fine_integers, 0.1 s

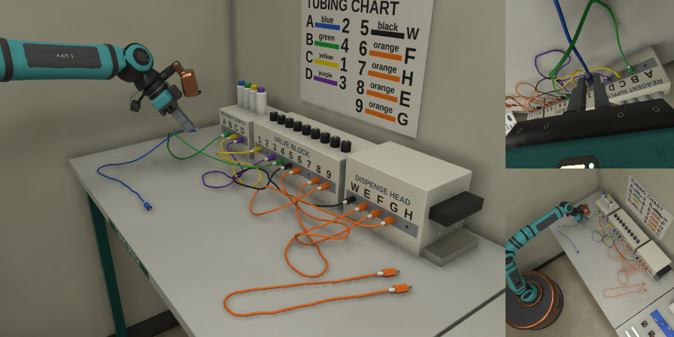R 866 -37 976, 46 -35 -81, 60 80 -1, 13. Camera 196 -1045 1384, 61 68 -42, 73 -68 -3
86627,-3684,97604,8031,24148,-2690,1336

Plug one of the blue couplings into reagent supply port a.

92368,904,96326,3784,24981,-1233,3
